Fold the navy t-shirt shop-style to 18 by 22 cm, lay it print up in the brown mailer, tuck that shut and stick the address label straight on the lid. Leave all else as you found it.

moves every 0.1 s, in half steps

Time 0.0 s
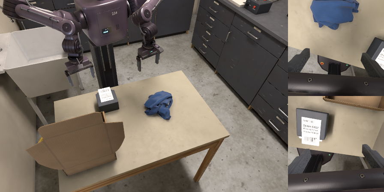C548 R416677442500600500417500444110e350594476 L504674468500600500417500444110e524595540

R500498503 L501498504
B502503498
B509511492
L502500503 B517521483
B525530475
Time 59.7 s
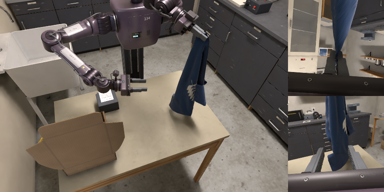C548 R502673430599509509509501400050e379636475 L563605429576538447557500582003e541568531

hold
hold
hold
hold
hold
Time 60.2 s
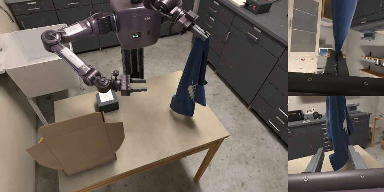C548 R502673430599509509509501400050e379636475 L563605429576538447557500582003e541568531

hold
hold
hold
hold
hold
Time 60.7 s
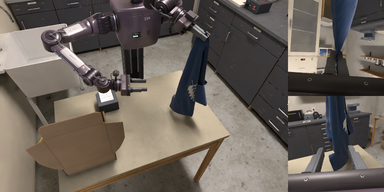C548 R502673430599509509509501400050e379636475 L563605429576538447557500582003e541568531

hold
hold
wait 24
L501500502497498505500
L500500500493496513500
L500500500489492522500
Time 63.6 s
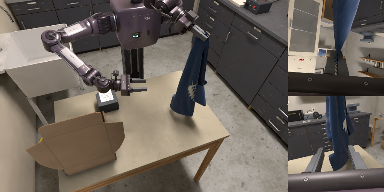C548 R502673430599509509509501400050e379636475 L562605428575540447556505583003e542568531

L500500497487490526500
L499500496486490527500
L499500496484488528500e508506491
L499500496485488530500
L496498495485490530500
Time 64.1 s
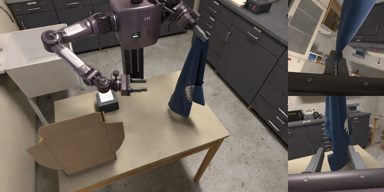C548 R502673430599509509509501400050e379636475 L562606426568552449542529586003e545569529

L498498497484490528500
L499500496484488528500
L498500497485488530500
L498498497485490530500
L496498495484490528500
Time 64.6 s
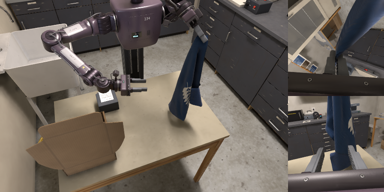C548 R502673430599509509509501400050e379636475 L561606424558562447522550583003e551570528

L498498494484488528500
L496500495485488530500
L496498495485490530500
L496498495484490528500
L498498497484488528500e523504500
